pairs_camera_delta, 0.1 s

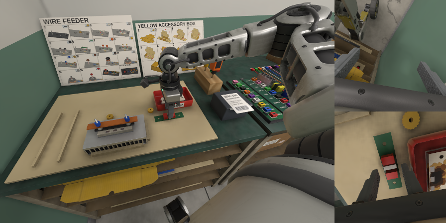R 8 -3 516, 0 71 70, -23 -68 69, 42. L -313 319 -91, 0 71 70, -86 36 -36, 110. Base. Head -30 45. Camera 409, 0 -71 -70

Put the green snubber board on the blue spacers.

R: position x=+0 y=+8 z=+8 rotation rx=+0.1 ry=-0.1 rz=+0.1
